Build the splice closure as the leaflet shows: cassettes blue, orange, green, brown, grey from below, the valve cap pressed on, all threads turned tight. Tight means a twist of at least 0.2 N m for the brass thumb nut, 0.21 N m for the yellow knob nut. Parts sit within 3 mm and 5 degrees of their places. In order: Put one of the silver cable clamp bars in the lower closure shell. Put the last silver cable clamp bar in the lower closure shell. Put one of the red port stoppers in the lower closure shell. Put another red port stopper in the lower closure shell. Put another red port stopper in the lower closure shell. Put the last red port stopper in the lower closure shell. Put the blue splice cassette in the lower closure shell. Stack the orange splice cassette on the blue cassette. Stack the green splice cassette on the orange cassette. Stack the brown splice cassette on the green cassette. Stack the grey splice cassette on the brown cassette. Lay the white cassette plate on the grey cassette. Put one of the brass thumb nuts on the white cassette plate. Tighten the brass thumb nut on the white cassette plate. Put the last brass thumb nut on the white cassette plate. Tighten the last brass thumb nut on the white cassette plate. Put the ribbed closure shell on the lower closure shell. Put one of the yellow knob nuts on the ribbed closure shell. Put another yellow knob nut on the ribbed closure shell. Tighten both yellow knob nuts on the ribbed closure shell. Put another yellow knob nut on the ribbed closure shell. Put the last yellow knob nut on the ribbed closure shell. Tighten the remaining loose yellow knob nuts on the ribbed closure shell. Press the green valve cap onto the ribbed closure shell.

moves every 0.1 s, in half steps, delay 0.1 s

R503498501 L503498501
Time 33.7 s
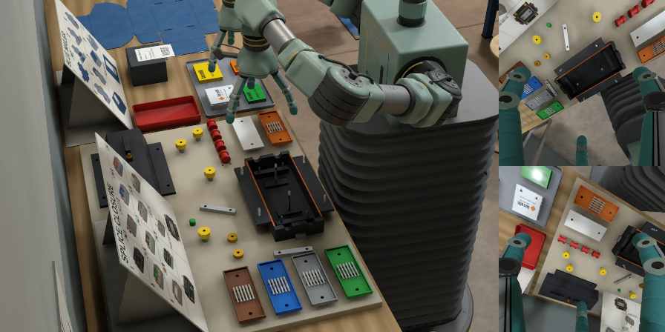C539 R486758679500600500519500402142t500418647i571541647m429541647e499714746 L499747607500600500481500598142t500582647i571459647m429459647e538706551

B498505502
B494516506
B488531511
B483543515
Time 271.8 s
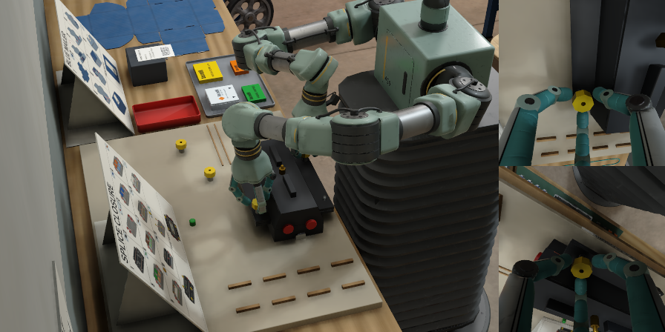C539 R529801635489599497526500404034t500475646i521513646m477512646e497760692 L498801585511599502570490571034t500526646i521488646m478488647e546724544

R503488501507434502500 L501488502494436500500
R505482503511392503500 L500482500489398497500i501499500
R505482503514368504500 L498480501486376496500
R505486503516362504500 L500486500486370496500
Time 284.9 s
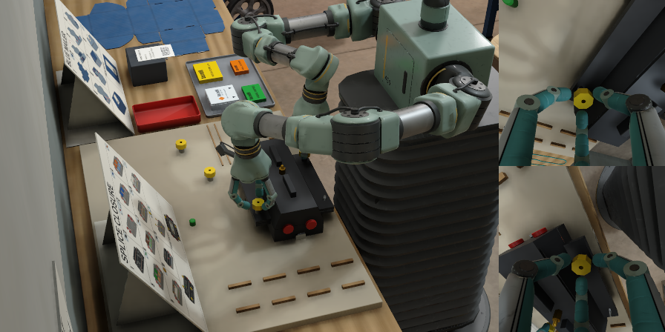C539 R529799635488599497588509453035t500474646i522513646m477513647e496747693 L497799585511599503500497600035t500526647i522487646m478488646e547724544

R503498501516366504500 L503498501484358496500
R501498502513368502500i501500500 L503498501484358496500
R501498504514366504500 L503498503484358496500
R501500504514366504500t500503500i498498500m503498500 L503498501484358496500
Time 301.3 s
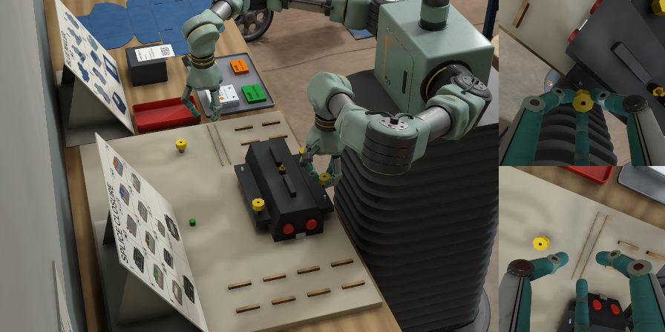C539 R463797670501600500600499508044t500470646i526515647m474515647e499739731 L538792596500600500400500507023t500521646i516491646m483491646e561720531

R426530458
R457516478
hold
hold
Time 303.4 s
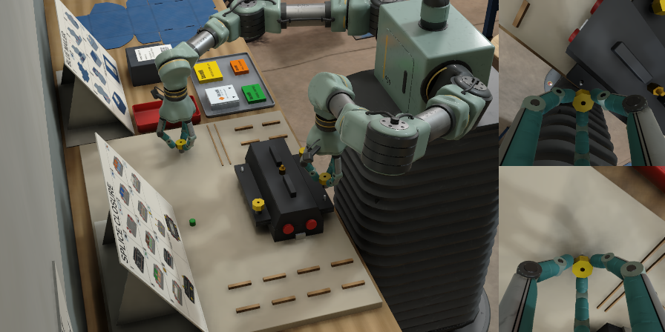C539 R447813662500600500597500525027t500478647i519511647m482511647e495748713 L538792596500600500400500507023t500521646i517491646m483491646e561720531

Rt500503499i496498498m505497498
Rt500503498i495498498m505497497
Rt500504498i494497498m506496497
Rt500505498i493496497m507496497
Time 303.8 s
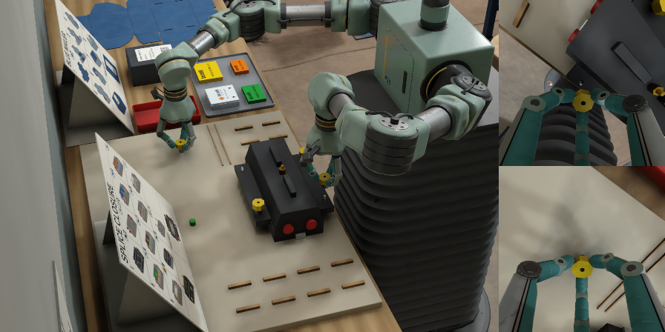C539 R447814662500600500597500525025t500479646i518510646m483510646e495748713 L538792596500600500400500507023t500521646i517491646m483491646e561720531

hold
R503490501i493496497m508496497
R503480501t500505498
R515466489500486500500t500506498i492496497
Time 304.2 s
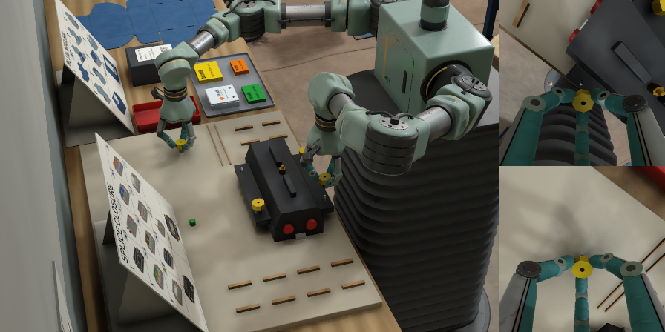C539 R447813662500600500597500525025t500479646i518510646m483509646e495748713 L538792596500600500400500507023t500521646i517491646m483491646e561720531

R541454469500462500500m508496496
R570448441500432500500
R595450421500406500500i492495496m509496496
R610452408500390500500t500506497i491495496
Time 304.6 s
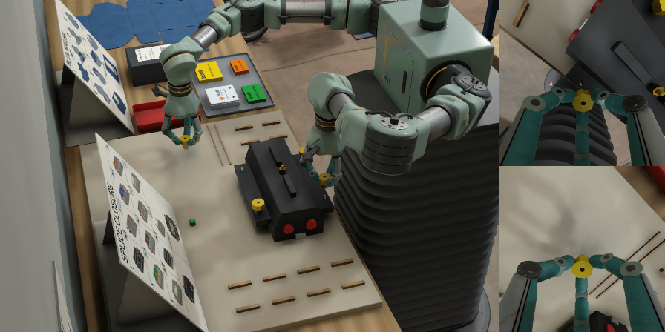C539 R452807657500600500590500544024t500480646i518510646m483509646e495743713 L538792596500600500400500507023t500521646i517491646m483491646e561720531

R616454401500384500500t500507497
R616454401500384500500i489495495m510495495e503466441
R616456401501384497500e505468429
R605458413499396498500 Li490508494m509508495
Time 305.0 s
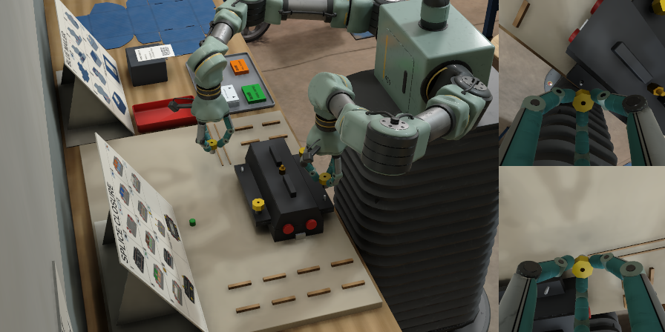C539 R472799640499600500541500591024t500480646i518510646m483509646e496735706 L538792596500600500400500507023t500521646i517491646m483491646e561720531

R585466430499414498500i490494495
R557476455500442500500
R531488478500470500500
hold
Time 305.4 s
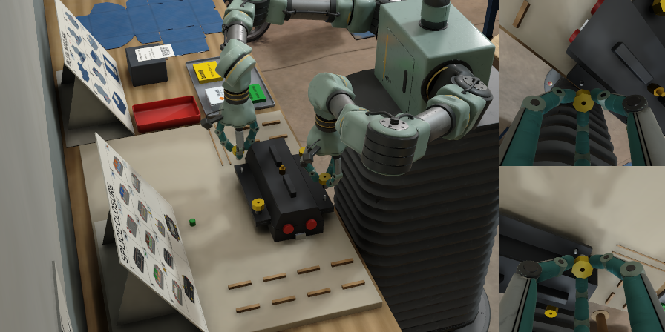C539 R488793626500600500485500599024t500480646i518510646m483509646e497730696 L538792596500600500400500507023t500522646i516491646m483492646e561720531

hold
hold
hold
hold
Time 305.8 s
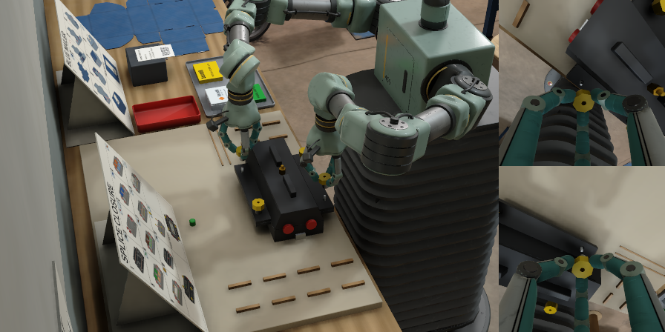C539 R489792625500600500481500598024t500480646i518510646m483509646e497729695 L538792596500600500400500507023t500522646i516491646m483492646e561720531

hold
R501496504
hold
hold
R501498504
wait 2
R500512500 L501504497t500491496i491508495m510506495
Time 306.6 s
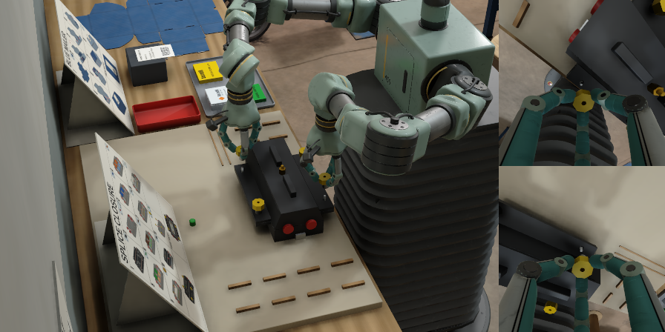C539 R489792625500600500481500598024t500480646i518510646m483509646e497729695 L538792596500600500400500507023t500522646i516491646m483492646e561720531

R499526498 L502512493
R499532498 L502520493
R500526500500492500500 L501522497
R501516502500454500500 L503522501
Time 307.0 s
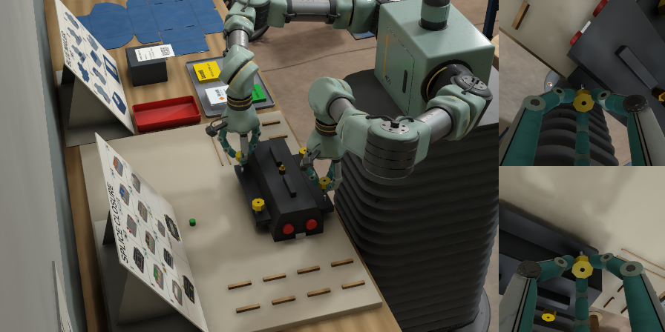C539 R489797624500600500481500598024t500480646i518510646m483509646e497732694 L538795595500600500400500507023t500522646i516492646m483492646e561721531

R503508503500410500500 L503518503498492501500
R503502503498378501500 L501512504499456503500
R503502503498368501500 L502506506501412502500
R501500504500366500500 L504502505500382500500
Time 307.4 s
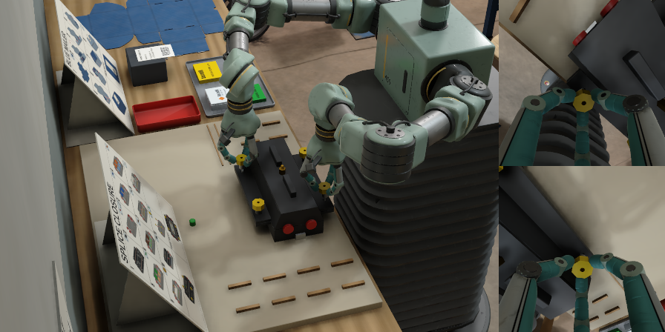C539 R489799624500600500433500574024t500480646i518510646m483509646e497731694 L538798595499600500400499492023t500522646i516492646m483492646e560724531

R499498504500366500500 L504502505500372500500
R499498503500366500500 L502500506500370500500
R498498501500368500500e502494493 L500500506500368500500e494528500
R499498498500368500500 L499498504500368500500
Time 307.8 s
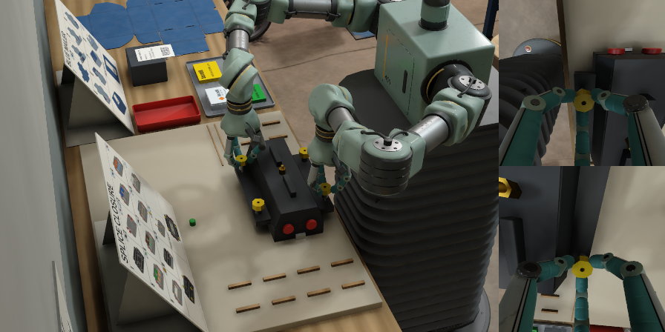C539 R488799624500600500400500490024t500480646i518510646m483509646e498727694 L538799596500600500443500418023t500522646i517492646m483492646e559731530

R500500500500374500500 L497498503500370500500
R503504501500412500500 L499498503501370502500
R503510501500464500500 L500500500501378502500
R501508504500534500500 L503506501500414500500
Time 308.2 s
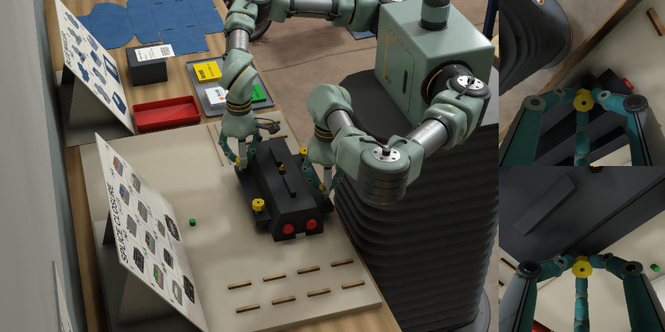C539 R488800624500600500422500438024t500480646i518510646m483509646e498726693 L538799596500600500519500402023t500522646i517492646m484492646e558737529

R501504504500592500500 L501510504500464500500
R501498502498626501500 L501508504500534500500e499492503
R503498501500638500500 L503502503500588500500
R501498502502638499500 L503500501500622500500
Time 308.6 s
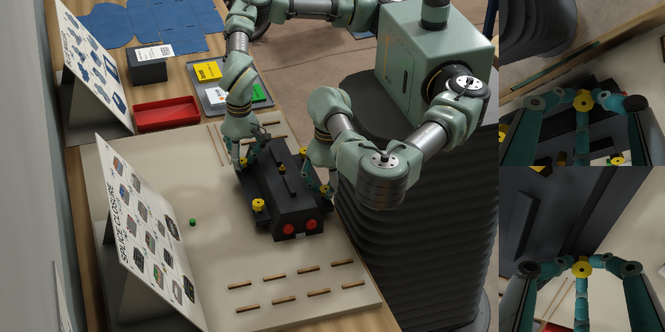C539 R488801624500600500400500498024t500479646i518509645m483509646e497729693 L538801596500600500514500401023t500522646i517492646m484492646e558737529

R501498502505640494500t500508497i489496496e496528493 L503500501500632500500
R501500502505640494500 L503500501499634503500
R501500502506640494500 L504500501495632506500
R501500502509638495500 L504500499494632508500
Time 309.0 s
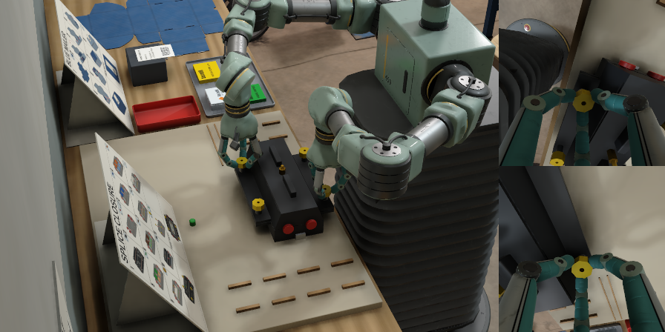C539 R489801624504600501426502567024t500479646i517509645m483509646e497732693 L538801596499600500446499416023t500522646i517492646m484492646e559733530

R501498502510638493500 L502500499492632507500e503464503
R501500502513638494500 L502500499492634507500
R501500502515640493500 L500500500489634505500
R501500502516638497500 L500498500487632506500
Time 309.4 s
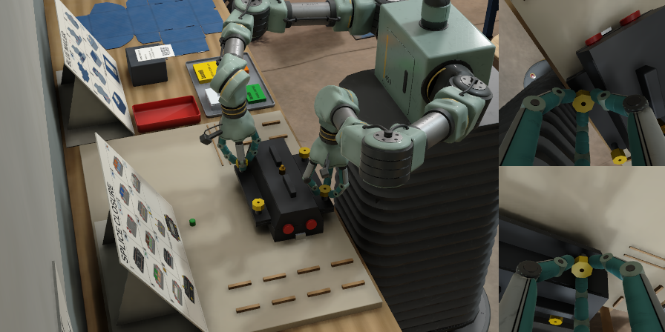C539 R488801624509600502502498600024t500480646i517509645m483509646e497736692 L539801595494600498402493483023t500521646i516491646m483491646e559727530

R501500502515638502500e498528494 L499498498485632505500e500462513
R501500502516638504500 L498498501484632503500
R501500504516638504500 L498498501485632500500
R503500503516638504500 L498498501485632498500
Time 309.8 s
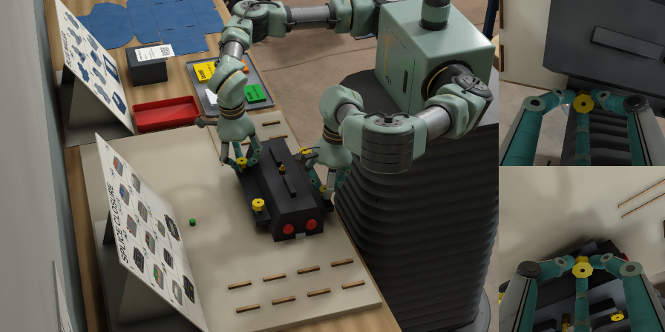C539 R488801624511599503583490555024t500480645i517510646m483510646e496741692 L538801595489599497427494568023t500521646i516491646m482492646e559719533

R503500501516638504500 L498498501484632496500e500462515
R503500501514638504500 L496498501484632496500i493510495
R503500503514638504500 L497498503484632496500
R503500503514638504500i488495494m509493495 L497498503484632496500
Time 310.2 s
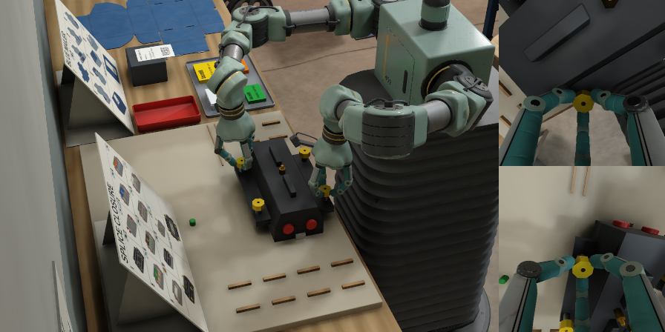C539 R488801624510599503598490483024t500480645i518510646m484510646e496743691 L538801595489599497490502599023t500521646i516491646m482492646e560714535

R503500501515640502500e502534493 L499498503484632496500e496464522
R503500501515638502500 L499498503484632496500
R503500501515638502500 L499498504484632496500
R503500501516638504500m509495496 L499498504484632496500e495486512
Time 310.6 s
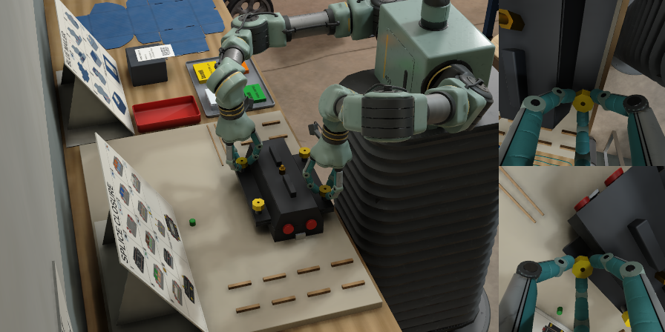C539 R488801624511599503551497414024t500480646i518510646m484509645e496749691 L538801595489599497566509575023t500521646i516491646m483491646e560708538

R503500501514630504500 L501498504484632496500
R503498501509590503500 L501500504484632496500e496504499
R503498501504546501500 L501500504485626498500
Rm509496497 L501500504489588499500
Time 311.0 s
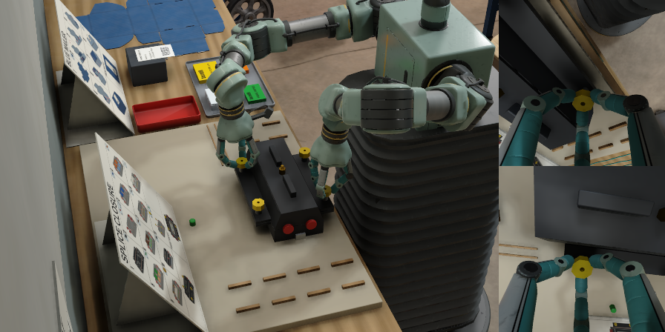C539 R488801624511599503482505402024t500480646i518510646m484509645e497753691 L538801596489599497599511493023t500521645i516491646m483491646e559705540

hold
hold
L503500501500502500500
hold
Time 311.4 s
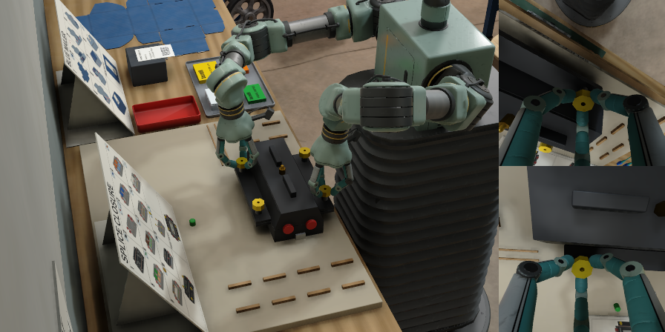C539 R488801624511599503480505402024t500479646i518510646m483509645e497754691 L538801596489599497596510473023t500521646i516491646m483491646e559704541

hold
Rt500506498i491496496m507497498 Lt500494498i494507496m509505496
Rt500502499i497499499m502499499 Lt500498500i498502499m503502499
Rt500499500i501500500m499500500 Lt500501500i501500500m499500500
Rt500498500i502501500m498501500 Lt500502500i502499500m498499500
Rt500497500i503502500m498502500 Lt500503500i503499500m497499500
hold
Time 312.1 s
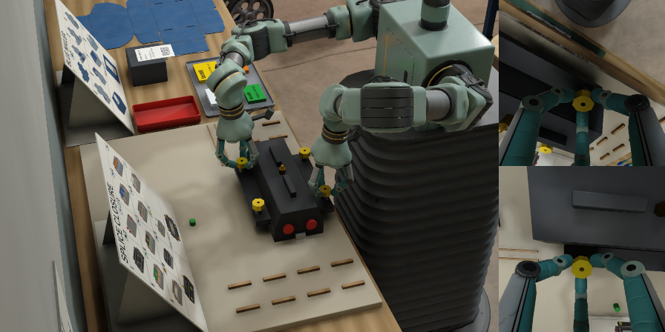C539 R488801624511599503481505402028t500477646i519510646m481509645e497753691 L538801596489599497596510473027t500523646i518490646m481490647e559704540

Ri501501500m499501500
Rt500499500i501501500m498501501 Lt500499500i503498500m498498500
R501496504500492500500m498502501 L501496502500492500500t500500501
R501490502496452499500t500499500m498502501 L503488501504454501500
R499482503489408499500i501501500 L505482503509410503500t500501500i501498500m499499500
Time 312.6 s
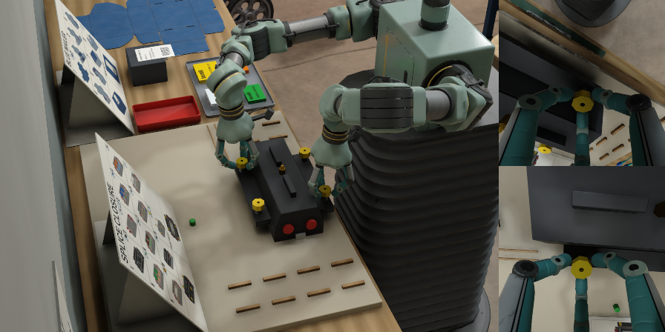C539 R488801624511599503482505402032t500475646i521512646m480511646e497753690 L538801596489599497596510474032t500524646i521489646m479488647e559705540

R499480503487378498500m498501500 L507480502514378504500t500501500
R501482502484368496500e498468501 L507484502514370506500e504520486
R501488502486366496500 L504490501516368504500e504526484
R501494502484366496500 L503494501514368506500
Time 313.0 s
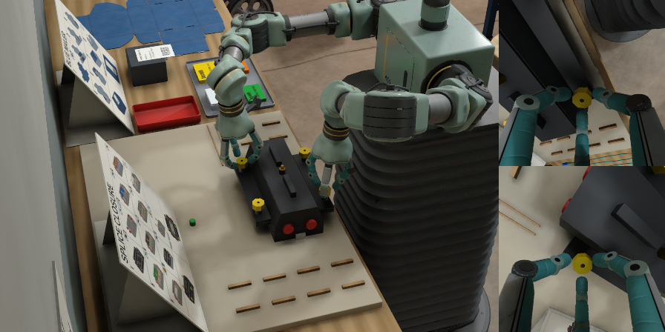C539 R488798624511599503554497416035t500474646i522513646m478513646e496746691 L539798595489599497588512546035t500526647i522487646m478488647e561708537

R501498504486366496500 L503498501516366504500
R503498501484366496500 L503498503514366504500
R503496501486366496500 L503498503516366504500
R503496501484366496500 L501498502514368506500
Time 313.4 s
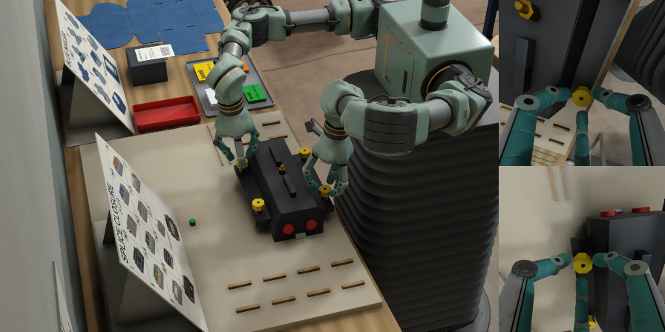C539 R488798624511599503596490473036t500474646i522513646m477513646e496742691 L539798595489599497535507594035t500526647i522487646m478488647e561713534

R501496504486366496500 L503498501514368506500e498532488
R501498504484366496500 L501498502514368506500
R501498504484366496500 L501496504516368504500
R503498503484366496500e501490496 L501498504516366504500
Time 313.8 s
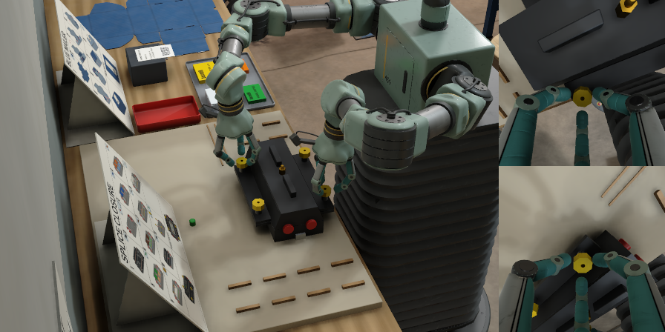C539 R488798624511599503578490562036t500474646i522513646m477513646e497737691 L539798595489599497446496584035t500526647i522487646m478488647e560721532

R503498503486366496500 L503498501514366504500
R503498501486366496500 L503498501514366504500
R501496502486366496500 L503498501514368504500e496532495
R503498501484366496500t500504500i497499500m503499500 L503498503516368504500
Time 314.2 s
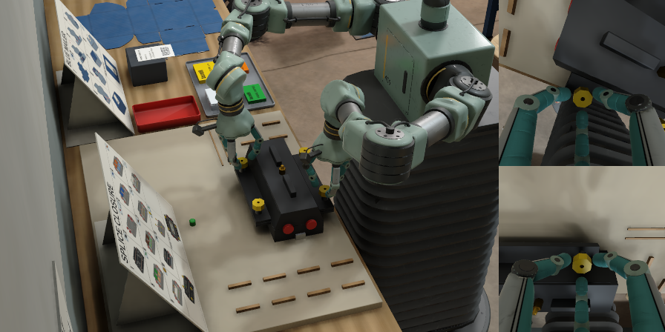C539 R488798624511599503516495599036t500474646i522513646m477513646e497735691 L539798595489599497404490526035t500526647i522487646m478488647e560726530

R503504503484366496500i497498500m504498500 L501498504514368504500
R505508503484366496500t500504500i497498500 L501500504514366504500t500496500i498502501m504502500
R504510505486366496500t500504500i497498500m504498500 L499504503514366504500t500495500i497502501m505502500
R505510503486382496500t500501500i499500500m501500500 L499508503514368506500t500495500i497502500m505502500
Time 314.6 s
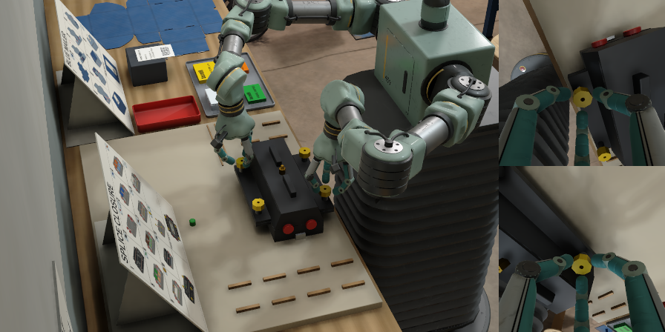C539 R488799624510599503438504578029t500478646i520511646m480511646e497732691 L539798595489599497416489447034t500525647i522487646m478488647e559732530

R503508503496458499500t500503498i496498498m505497498 L500510500514368506500t500498500m501501500e497544499
R503504503504544501500t500507497i491495496m509495496 L501512502514382504500t500496499i494503498m505503498e500538494
R501500504511606503500t500507497e497520497 L501508502504458501500t500492497i490506496m510506495
R501498504514628504500t500507497m508494496 L501502502495546497500t500490495i487507494m514509493
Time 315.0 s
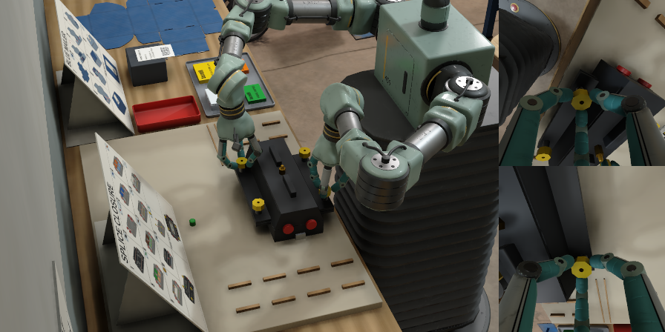C539 R488801624511599503415508552025t500480646i518510645m482511646e497732691 L538800595489599497480495402027t500521647i519489646m481489647e558740529

R503500503514632504500t500507497i490496496 L501502502486608496500t500492497i491506496m510508495
R503498503514632504500t500507497i490495495m509493495 L501500502484628496500t500492496i491507495m512508494
R503498503514632504500 L501500502484634496500t500491496i491508495
R503498503516632504500e497524499 L501500502484636496500e503460503
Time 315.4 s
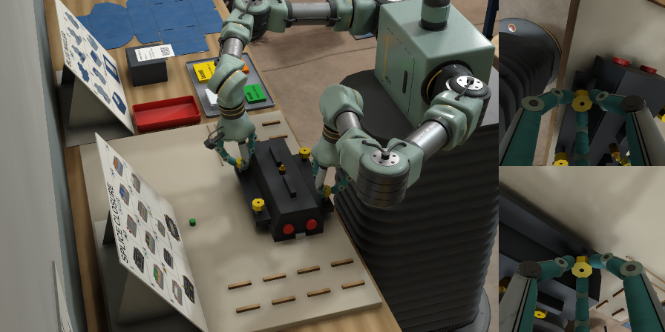C539 R488801624511599503488499599024t500481645i518509645m483511646e497736692 L538801595489599497434490426024t500520646i516489646m482490646e558735530

R503498501516632504500 L501498502484636496500m512507495
R503498501513632502500 L501498502484634496500
R503498503514632504500i489496495m508492495 L501500502484634496500
R503498503514632504500 L501500502484634496500
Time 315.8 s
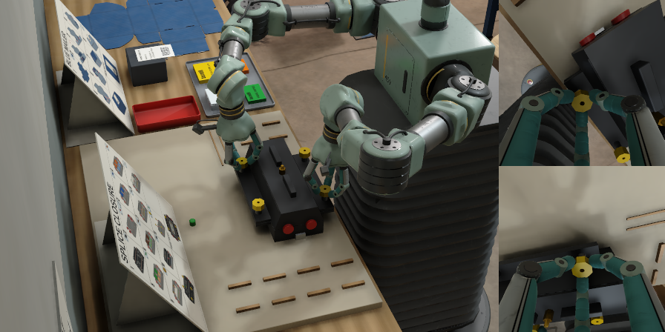C539 R488801624511599502564491576024t500481645i518509645m483511646e496740692 L538801595489599497401489499023t500520646i516489646m483490646e559728530

R503498501516632504500 L501500502484634496500e501460510
R503498501515630502500 L501498502484634496500
R503498501515630502500 L501498502484634496500
R503500501514632504500 L501500502484634496500i491509494m511507495
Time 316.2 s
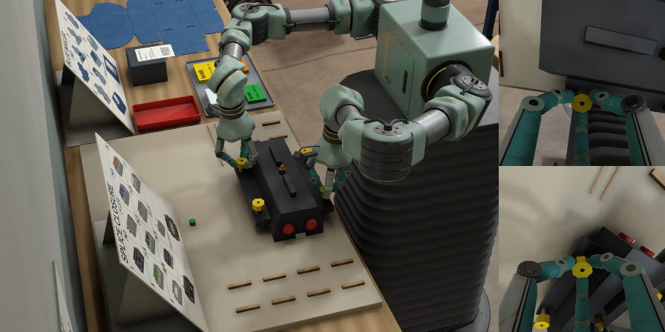C539 R488801624510599503598489515024t500481645i518509645m483511646e496742692 L538801595489599498425493566023t500520646i517489646m483490646e559723532

R503500501514632504500e501534496 L501500502482634497500
R503500501514632504500t500506498i488497495 L501500502482632497500
R503500501515632502500 L501498502484632496500e499460517
R503500501515632502500 L501500502484632496500
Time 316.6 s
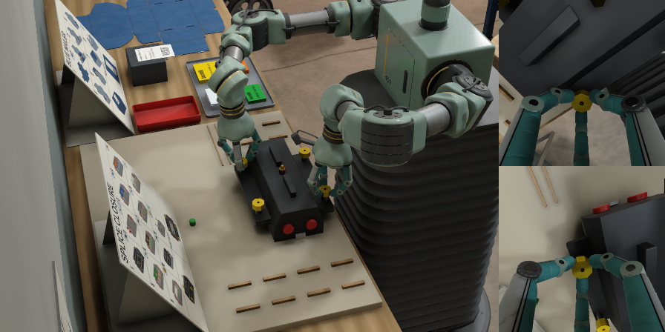C539 R488801624510599502572494430024t500481645i518509645m483510645e496748692 L538801595489599497508504600023t500519646i517489646m483489646e559715535

R501500502515632502500 L501500502484634496500
R501500502514630504500 L501500502484634496500
R501500502514632504500 L500498500484632496500
R501500502514624504500 L500500500484632496500e500466521
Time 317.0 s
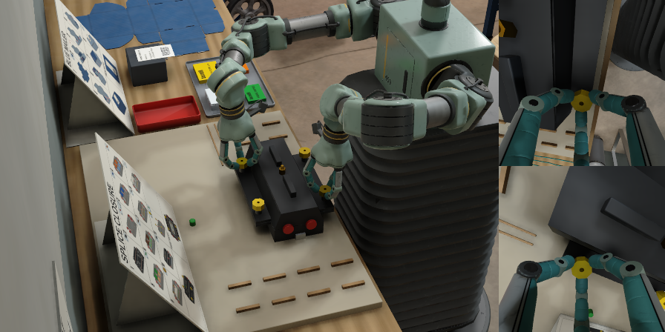C539 R489801624511599503509502400024t500480646i518509645m483510645e497752691 L538801595489599497572510569023t500519645i517489646m483489646e559710537

R501500502509586501500 L501500502484632496500e498480513
R501500502504542501500 L501500502484624496500
R501500502502512499500 L501500502489586497500
L501498502494544500500
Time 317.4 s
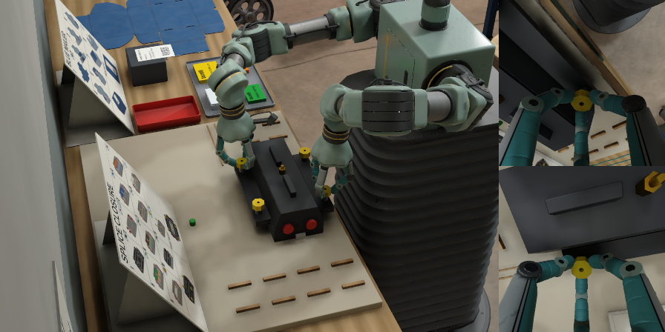C539 R489801624511599503452507413024t500480646i517509645m483509645e497755690 L538801595489599497599511487023t500519645i517490645m483489646e559705540

hold
hold
Rt500508497i490498496m507494497 Lt500493498i493509496m509507496
Rt500506498i492498497m506495498 Lt500494498i494507497m507506497
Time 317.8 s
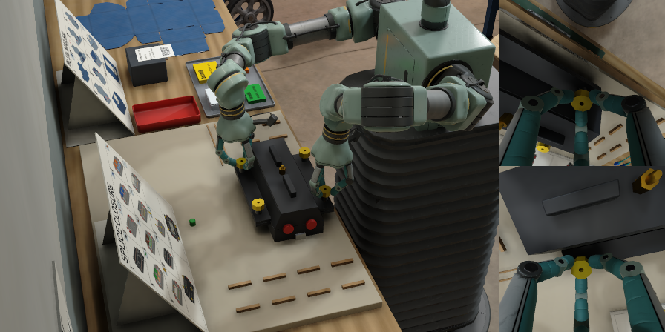C539 R489801624511599503452508413024t500480646i517509645m482509645e497755690 L538801595489599497596510476024t500520646i517490646m483489647e559704541

Rt500502499i497499499m502498499 Lt500498499i498502499m503502499
Rt500499500i501500500m499500500 L503500501t500501500i500499500m500499500
Rt500498500i502501500m498501500 Lt500502500i502499500m498499500
Rt500498500i502502500m498501500 Lt500503500i503498500m497498500
R501498504t500498500
hold
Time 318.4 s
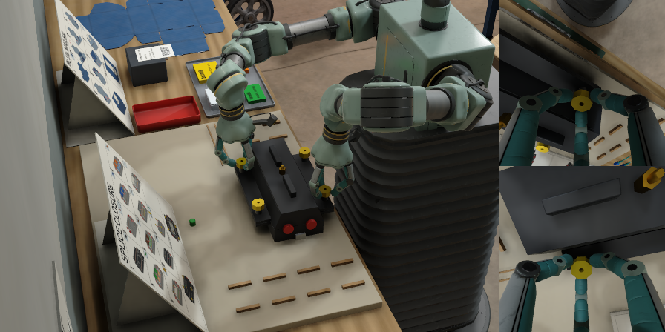C539 R488801624511599503452508413029t500477646i520510645m480510645e497756690 L538801595489599497596510476030t500523646i520488646m480487647e559704540

Rm501500500 Lt500502500i501500500m498499499
R503494501498492501500 L501496502502492499500i502500500
R501488502494454500500 L503490501504454501500i502500501m498500500
R498484501491412497500t500499500i501501500m499501501 L503484503509412503500t500501501
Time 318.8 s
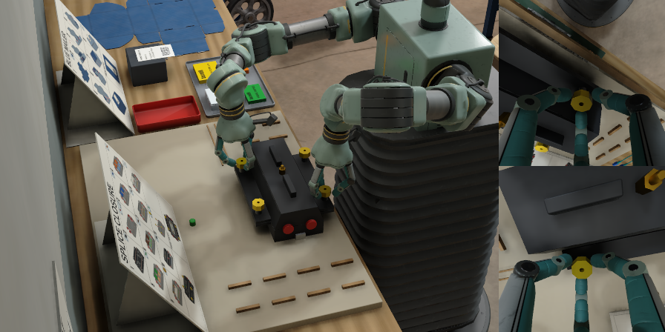C539 R488801624511599503455507411030t500476646i520511645m481510645e497755690 L538801595489599497597510479034t500525646i521487646m479487646e559704540

R499482503486380496500t500498500i502501501m498502501 L506482505514382504500
R501484502486370496500e497468499 L506484505516372505500e505520484
R501490502484370496500i502501501m498502501 L505490503516368504500e502534479
R501494502486370496500 L503494501514368504500e499536482
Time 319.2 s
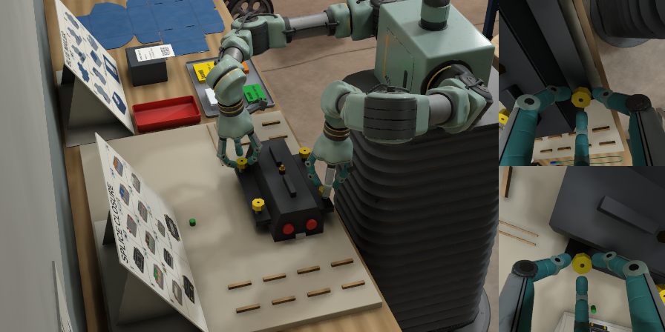C539 R488798624511599503524500403033t500474646i522512646m479512646e496749691 L539798596489599497587511548036t500526647i522487647m477487647e561708537

R501498502486370496500i501501500 L501498502514368504500
R501498502485368498500 L501498502514368506500
R503498503484368496500m499500500 L501498502514368506500
R503496503484368496500 L503498503516368504500
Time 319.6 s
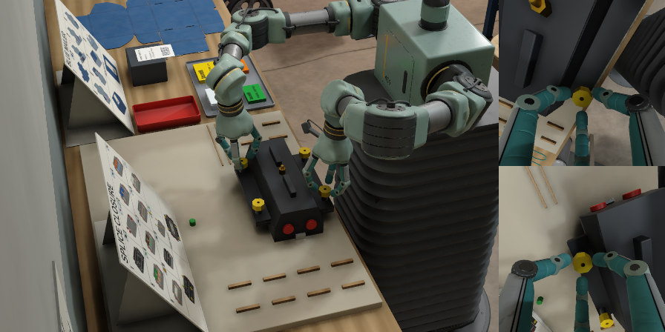C539 R488799624511599503587492451035t500474646i523513646m478513646e496745691 L539798595489599497524506597036t500526647i522487647m477487647e560714534

R503496503486370496500 L503498503516368504500e498532488
R501496502486370496500 L503498501516368504500
R501498502486370496500 L501498502514368504500
R501498502484368496500 L501498502514368504500
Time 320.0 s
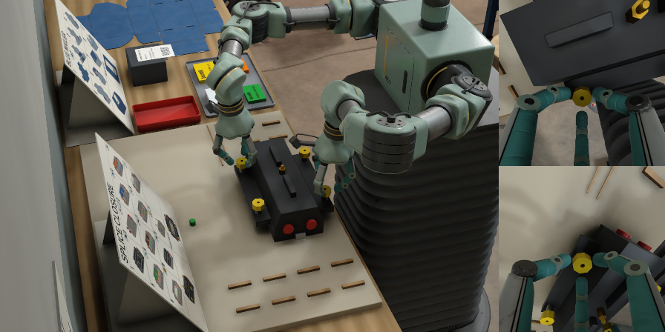C539 R488798624511599503591488540036t500474646i523513646m477513646e497739691 L539798595489599497437495578036t500526647i522487647m477487647e560722531

R503498503484368496500 L501498504514368504500
R503496503484368496500 L503498503514368504500
R503496503484370496500e501490497 L503498503514368506500e496532495
R501498504484370496500 L501498502514368504500
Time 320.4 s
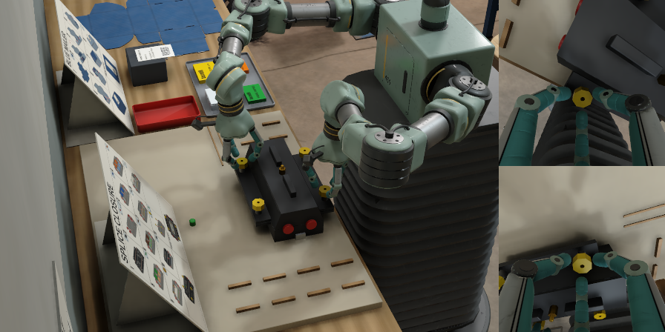C539 R488798624511599503533494594036t500474646i523513646m477513646e497735691 L539798595489599497401489506036t500526647i522487647m477487647e559728530

R501498504484368496500 L501498502514368504500
R501500504486368496500t500503500i497498500m503498500 L501500502516368504500t500495500i496502500m504502500
R503504501486368496500t500504500i496498500m504498500 L501504502514368506500t500494500i495503500m505503500
R504508501486370496500t500504500 L501508502514368504500
